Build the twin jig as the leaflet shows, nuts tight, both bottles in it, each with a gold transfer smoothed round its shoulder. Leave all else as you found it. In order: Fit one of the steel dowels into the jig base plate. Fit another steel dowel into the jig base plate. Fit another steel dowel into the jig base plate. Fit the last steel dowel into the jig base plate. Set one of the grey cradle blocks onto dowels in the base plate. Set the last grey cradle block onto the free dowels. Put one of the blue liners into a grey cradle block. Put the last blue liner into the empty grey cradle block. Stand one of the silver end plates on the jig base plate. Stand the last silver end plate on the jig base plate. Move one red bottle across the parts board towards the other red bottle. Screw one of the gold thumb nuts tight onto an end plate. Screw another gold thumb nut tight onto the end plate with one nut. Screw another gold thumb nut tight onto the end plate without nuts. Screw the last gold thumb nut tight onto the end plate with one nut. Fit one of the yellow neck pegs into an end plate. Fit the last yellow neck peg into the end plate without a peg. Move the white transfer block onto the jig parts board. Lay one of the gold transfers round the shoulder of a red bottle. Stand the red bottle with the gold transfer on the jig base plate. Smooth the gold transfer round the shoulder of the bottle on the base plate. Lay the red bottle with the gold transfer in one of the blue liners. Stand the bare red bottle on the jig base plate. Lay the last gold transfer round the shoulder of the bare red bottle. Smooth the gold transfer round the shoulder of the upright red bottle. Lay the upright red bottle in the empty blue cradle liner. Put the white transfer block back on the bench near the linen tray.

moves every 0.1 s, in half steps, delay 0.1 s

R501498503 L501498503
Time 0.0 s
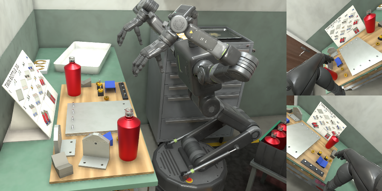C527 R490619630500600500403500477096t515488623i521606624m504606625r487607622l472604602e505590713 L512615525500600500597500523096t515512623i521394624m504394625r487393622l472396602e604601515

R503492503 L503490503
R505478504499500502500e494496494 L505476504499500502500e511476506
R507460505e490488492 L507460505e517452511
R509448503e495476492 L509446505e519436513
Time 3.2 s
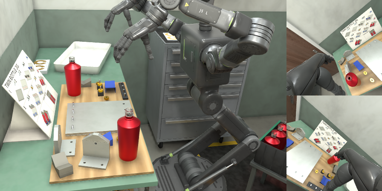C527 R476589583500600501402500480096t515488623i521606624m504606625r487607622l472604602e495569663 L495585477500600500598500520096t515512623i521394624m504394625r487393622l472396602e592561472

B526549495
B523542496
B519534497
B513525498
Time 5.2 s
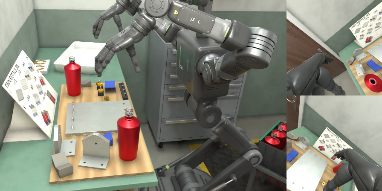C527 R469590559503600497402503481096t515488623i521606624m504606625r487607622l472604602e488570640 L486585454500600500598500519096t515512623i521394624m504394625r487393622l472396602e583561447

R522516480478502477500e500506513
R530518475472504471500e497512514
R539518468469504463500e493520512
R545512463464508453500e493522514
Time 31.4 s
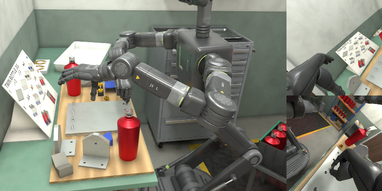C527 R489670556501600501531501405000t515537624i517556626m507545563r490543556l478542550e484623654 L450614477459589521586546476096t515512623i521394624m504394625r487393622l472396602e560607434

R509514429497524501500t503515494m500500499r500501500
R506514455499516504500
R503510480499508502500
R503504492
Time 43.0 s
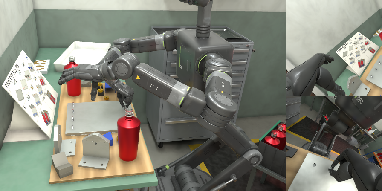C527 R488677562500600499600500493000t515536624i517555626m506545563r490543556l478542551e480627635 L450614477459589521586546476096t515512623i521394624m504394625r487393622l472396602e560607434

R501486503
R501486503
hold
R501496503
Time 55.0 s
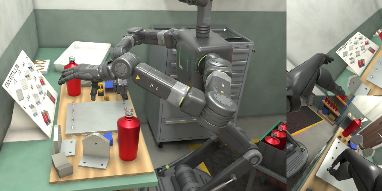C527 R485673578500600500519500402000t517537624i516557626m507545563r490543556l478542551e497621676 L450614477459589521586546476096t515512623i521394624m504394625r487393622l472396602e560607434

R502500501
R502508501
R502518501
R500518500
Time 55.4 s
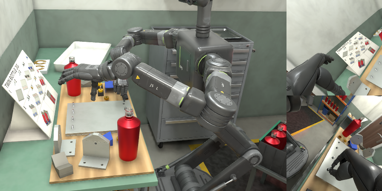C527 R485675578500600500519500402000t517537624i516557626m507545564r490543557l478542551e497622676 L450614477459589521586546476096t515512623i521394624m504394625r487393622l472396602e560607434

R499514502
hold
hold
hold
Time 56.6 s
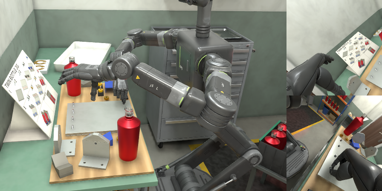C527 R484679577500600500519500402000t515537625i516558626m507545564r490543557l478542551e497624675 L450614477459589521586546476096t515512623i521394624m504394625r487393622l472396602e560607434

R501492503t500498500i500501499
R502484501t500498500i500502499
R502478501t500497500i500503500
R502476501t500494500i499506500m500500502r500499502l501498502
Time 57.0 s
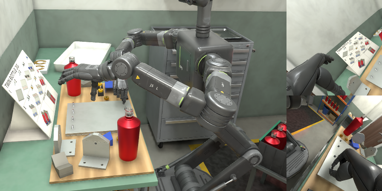C527 R484677577500600500519500402003t515534625i516560626m507545564r490543557l478542551e497623675 L450614477459589521586546476096t515512623i521394624m504394625r487393622l472396602e560607434

R501478503t500495500i499504500m500497504r500498506l500499503
R501486503m500498505r500499504l501498505
Rm500498504r500500504
Rm500500502r500500502l500500502
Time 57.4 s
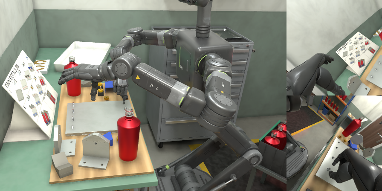C527 R484674578500600500519500402009t515529625i515564626m507542569r490541561l478540556e497622676 L450614477459589521586546476096t515512623i521394624m504394625r487393622l472396602e560607434

R502498501m500500502r500500502l500500502
R501496504501502498500m500500502r500500502
R489492517500508500500m499500502
R476486536500516500500m499500502l501500501
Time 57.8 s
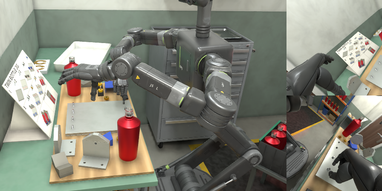C527 R484674578501600500518500402009t515529625i515565626m507542571r490541564l478539558e498622677 L450614477459589521586546476096t515512623i521394624m504394625r487393622l472396602e560607434

R461480560500526500500m500501502r500499501
R449478577500534500500l500500501
R441480585500540500500r500499501
R439480586500540500500m500501501e550476544
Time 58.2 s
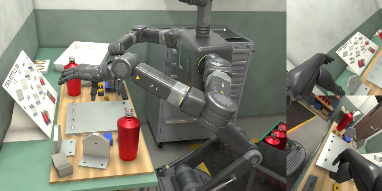C527 R475670591501600500497500400010t515529625i515565626m507543573r490541566l479539559e507618687 L450614477459589521586546476096t515512623i521394624m504394625r487393622l472396602e560607434

R439480586502540501500e546474538
R439478586502540501500
R441478587500538500500
R439478586500538500500
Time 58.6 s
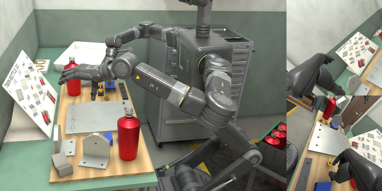C527 R461666609501600500468500405010t515529625i515565626m507543574r490540566l478539559e516614694 L450614477459589521586546476096t515512623i521394624m504394625r487393622l472396602e560607434

R442482579502540501500
R443486569502540501500
R445494550500540500500
R450502531500538500500
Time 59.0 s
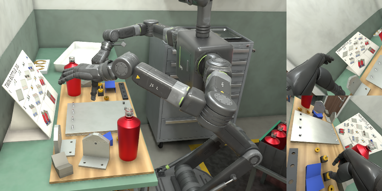C527 R449663625501600500442501418010t515529625i515565626m507543574r490540566l478539559e520613696 L450614477459589521586546476096t515512623i521394624m504394625r487393622l472396602e560607434

R452506521502540501500
R453508517501540503500
R454508515501538503500
R454510515500538500500
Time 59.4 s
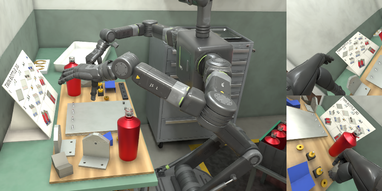C527 R438665630501600500421500438010t515529625i515565626m507543574r490540566l478539559e517614694 L450614477459589521586546476096t515512623i521394624m504394625r487393622l472396602e560607434

R454510515500540500500e476498485
R452510515500540500500
R454506515501538503500
R458510515501536503500
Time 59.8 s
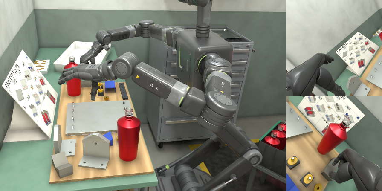C527 R428667633501600499407501463010t515529625i515565626m507543574r490540566l478539559e511614690 L450614477459589521586546476096t515512623i521394624m504394625r487393622l472396602e560607434

R471516511500526500500
R485522507500516500500
R495516502
hold
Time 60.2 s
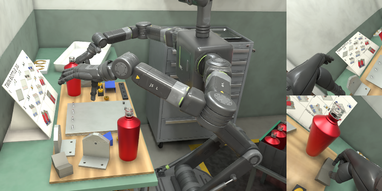C527 R422671635501600499402501480010t515529625i515565626m507543574r490540566l478539559e508616688 L450614477459589521586546476096t515512623i521394624m504394625r487393622l472396602e560607434

hold
hold
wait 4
Rt500499500i500502500m500500501
Rt500491502i500512502m499501512
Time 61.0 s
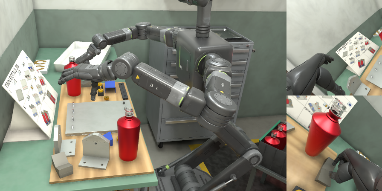C527 R422671635501600500402500479011t515529625i515565626m507543574r490540566l478539559e508616688 L450614477459589521586546476096t515512623i521394624m504394625r487393622l472396602e560607434

Rt500476502i502525502m498510532
Rt500466499i506533499m497537546
Rt500469496i505528496m500554536
Ri506516496m502546516
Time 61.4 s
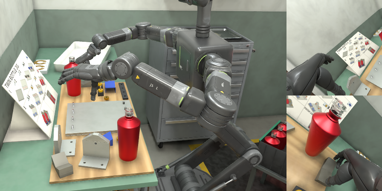C527 R422671635501600500402500479077t515496625i520599626m504577623r490540566l478539559e508616688 L450614477459589521586546476096t515512623i521394624m504394625r487393622l472396602e560607434

Rm502530502
Rm501513500
Ri501501500
hold
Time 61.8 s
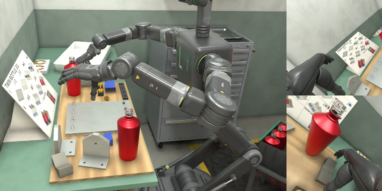C527 R422671635501600500402500479096t515488623i523606624m506606625r490540566l478539559e508616688 L450614477459589521586546476096t515512623i521394624m504394625r487393622l472396602e560607434

hold
hold
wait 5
R503510499
R503522499
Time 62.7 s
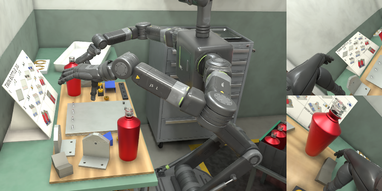C527 R422672635501600500402500479096t515488623i524606624m506606625r490540566l478539559e508616688 L450614477459589521586546476096t515512623i521394624m504394625r487393622l472396602e560607434

R502528501502500501500
R502526501
R502522501
R502518501
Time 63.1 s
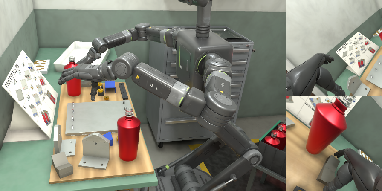C527 R422678635500600500402500479096t515488623i524606624m506606625r490540566l478539559e508618687 L450614477459589521586546476096t515512623i521394624m504394625r487393622l472396602e560607434

R502510501
hold
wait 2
Rt500511502i500491502m500495500
hold
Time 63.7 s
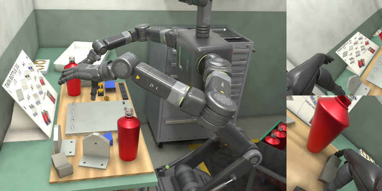C527 R422680635500600500402500479096t515490623i524604625m506605625r490540566l478539559e508619687 L450614477459589521586546476096t515512623i521394624m504394625r487393622l472396602e560607434

Rt500509501i500493501m500496500
Rt500501500i500501500m500495500
hold
Rm500495500
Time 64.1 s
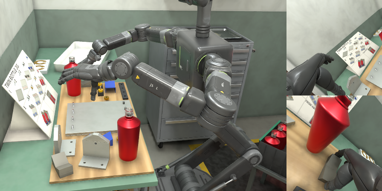C527 R422680635500600500402500479091t515495624i524602625m506599625r490540566l478539559e508619687 L450614477459589521586546476096t515512623i521394624m504394625r487393622l472396602e560607434

Rt500506501i500498501m500499500
Rt500518502i500492502m500494500r500500498l501500499
Rt501529501i499486502m500489500r500500497l501500497
Rt501533500i499483503m500485500r500500497
Ri499485502r500500497l501500497
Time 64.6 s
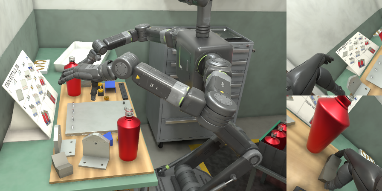C527 R422680635500600500402500479086t515498624i524599626m506598625r490540564l479539557e508618687 L450614477459589521586546476096t515512623i521394624m504394625r487393622l472396602e560607434

Ri499485502m500484499r500500497
Rr500500497l500500498
Rr500500497l500500498
hold
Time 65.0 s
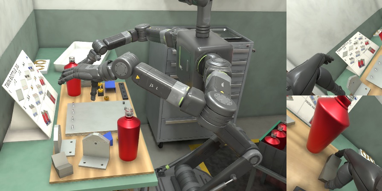C527 R422680635500600500402500479085t514498624i524598626m506598625r490540560l479539554e508618687 L450614477459589521586546476096t515512623i521394624m504394625r487393622l472396602e560607434

R502490501t502532499i499486502r500501497l500501498
R504472499
R510450497499494502500
R523434489499482502500r499501499l500501499
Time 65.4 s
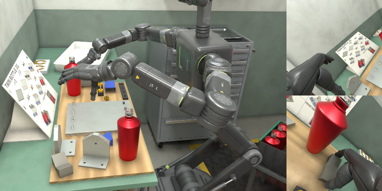C527 R423675635500600500402500478085t515498624i524599626m506598625r490541557l479540552e509617688 L450614477459589521586546476096t515512623i521394624m504394625r487393622l472396602e560607434

R538426484500472500500
R545424480500466500500
R547426481500464500500r500502499l500501499
R548426479500464500500e519476513
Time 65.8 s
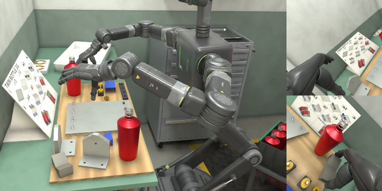C527 R431660631500600501410500456085t515498624i524599626m506598625r490542556l478542551e513613692 L450614477459589521586546476096t515512623i521394624m504394625r487393622l472396602e560607434

R549424477500462500500e514476509
R548426479500462500500e514480509
R548426479498464499500
R548424479498464499500
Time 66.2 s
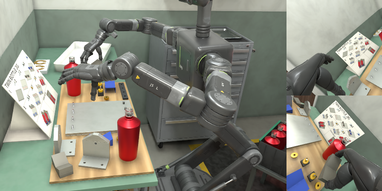C527 R441645626499600500425500434085t515498624i524599626m506598625r490543556l478542551e516609694 L450614477459589521586546476096t515512623i521394624m504394625r487393622l472396602e560607434

R549432475501464498500
R550446469501462498500
R552470457500462500500
R553506441500464500500
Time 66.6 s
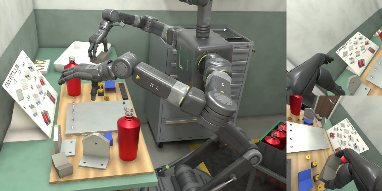C527 R451634620499600500446500416085t515498624i524599626m506598625r490543556l478542551e516607693 L450614477459589521586546476096t515512623i521394624m504394625r487393622l472396602e560607434

R555534431500466500500
R555548424501468498500
R553550425499468497500e476510485
R553552425498468499500e471510479
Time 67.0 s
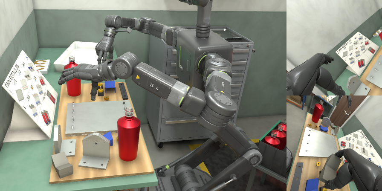C527 R463643604500600501469501405085t515498624i524599626m506598625r490543556l478542551e511609690 L450614477459589521586546476096t515512623i521394624m504394625r487393622l472396602e560607434

R553552425500468500500
R556552422500468500500
R553552425500468500500
R553552425498468499500
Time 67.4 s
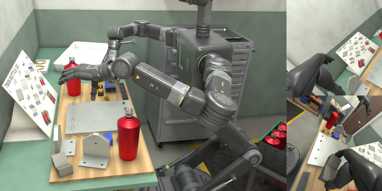C527 R474655588500600501492501400085t515498624i524599626m506598625r490543556l478542551e503613683 L450614477459589521586546476096t515512623i521394624m504394625r487393622l472396602e560606435

R552550427498468499500e456524452
R551548429499470502500e456524446
R543542441499474502500e464522453
R531532460500482500500
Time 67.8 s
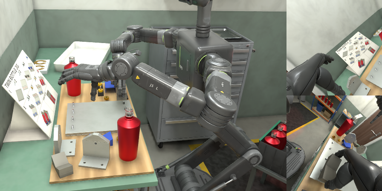C527 R484666573499600500514501401085t515498624i524599626m506598625r490543556l478542551e494619672 L450614477459589521586546476096t515512623i521394624m504394625r487393622l472396602e560607434

R518522481500492500500
R509510493498496499500
hold
R502498501
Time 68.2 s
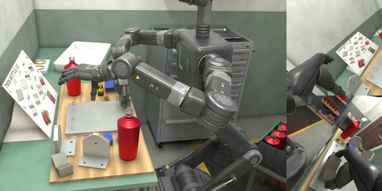C527 R486669570500600500519500402085t515498624i524599626m506598625r490543556l478542551e492621670 L450614477459589521586546476096t515512623i521394624m504394625r487393622l472396602e560607434

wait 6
R501498503
hold
R501498503
hold
hold
R501506504
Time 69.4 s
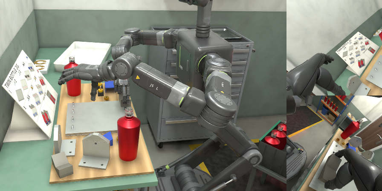C527 R486670570500600500518500402085t515498624i524599626m506598625r490543556l478542551e492621670 L450614477459589521586546476096t515512623i521394624m504394625r487393622l472396602e560607434

R501514504
R501516504
R501512503
hold
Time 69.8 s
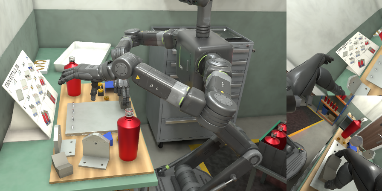C527 R486673571500600500518500402085t515498624i524599626m506598625r490543556l478542551e493622670 L450614477459589521586546476096t515512623i521394624m504394625r487393622l472396602e560607434

hold
hold
R501508503
R501518503
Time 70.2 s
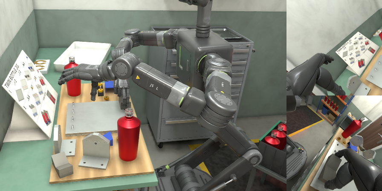C527 R486674571500600500518500402085t515498624i524599626m506598625r490543556l478542551e493623670 L450614477459589521586546476096t515512623i521394624m504394625r487393622l472396602e560607434

R501514503
Rt501530500i500486502m499484500
R501502503
hold
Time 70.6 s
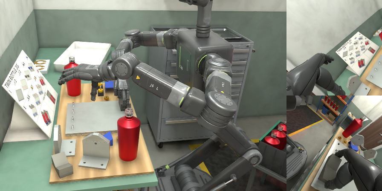C527 R486676571500600500518500402085t515498624i524599626m506598625r490543556l478542551e493624670 L450614477459589521586546476096t515512623i521394624m504394625r487393622l472396602e560607434

hold
Rt500516501i500493501m500492500
R501500503t500501500i500501500m500500501
Rt500499500m500501500
R501494503t500499500i500501500m500501500
R501480503t500499501i500501501m500502500
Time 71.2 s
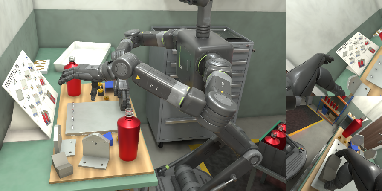C527 R486676571500600500518500402090t515496624i524601625m506600626r490543556l478542551e493624670 L450614477459589521586546476096t515512623i521394624m504394625r487393622l472396602e560607434

R501466503t500498500i500502500m500502500
R501460503t500492499i500504500m500506500r500498504l500498503
R502464501r500499503l500499503
R502476501r500498507l501498505
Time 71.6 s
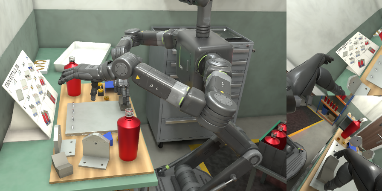C527 R486669571500600500518500402096t515491624i524605625m506604626r490542558l478541552e493621670 L450614477459589521586546476096t515512623i521394624m504394625r487393622l472396602e560607434

Rl501500503
Rr500500504l500500503
Ri500502499r500500502l500500502
Rr500500502
